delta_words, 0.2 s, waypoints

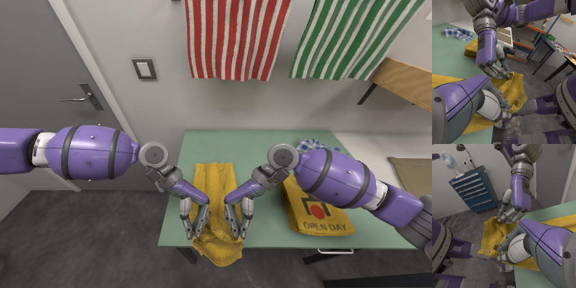R 59 421 102, -1 65 -76, -93 28 25, 0, tips 16 39 126, 23 51 126, 7 51 126, -13 47 121. L -55 422 102, 0 65 -76, -93 -28 -24, 0, tips 15 -37 126, 22 -51 126, 5 -50 125, -13 -47 122. Base. Head 0 45. Camera 1359, 0 71 71, 100 0 0

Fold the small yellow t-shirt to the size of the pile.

R up 10 near 16 tipnear 9 ccw 1t504538479i495477489m497489494r500500500 L up 10 near 15 tipnear 8 open 1t504459479i497524488m499511494r500500500 B500500500
